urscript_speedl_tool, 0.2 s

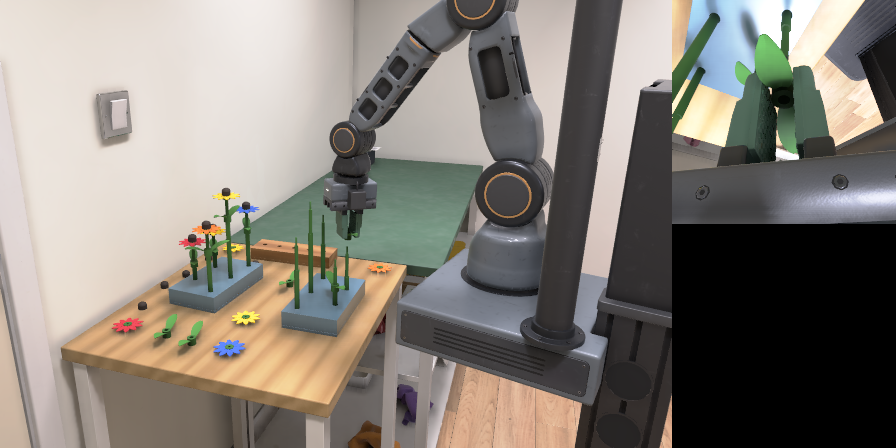R 28 375 1100, -3 100 0, 94 3 33, 15. Base. Camera 544, 0 31 95, 100 -1 0

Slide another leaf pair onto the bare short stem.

speedl(in_tool([0.000, -0.002, 0.028, 0.16, -0.04, 0.00]), a=5)
rq_move(214)
set_base([0.000, 0.000, 0.00])
